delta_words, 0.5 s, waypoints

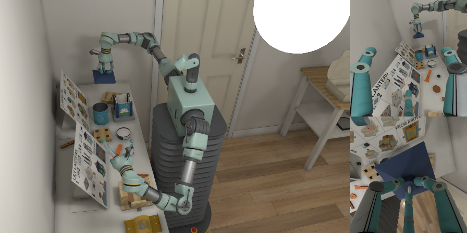R -357 1151 1749, -13 99 6, 62 3 79, 25, tips 0 -19 146, 18 11 146, -18 11 147. L -184 1123 1051, -41 7 91, 88 -22 42, 142, tips 0 82 147, 71 -41 147, -71 -41 147. Base. Camera 1491, 6 65 76, 100 -9 0

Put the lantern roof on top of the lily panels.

R right 104 down 101 near 27 tipnear 3 ccw 1 tipright 5 close 14t500515492i476490487m524489486 L right 0 tipaway 0 B500500500
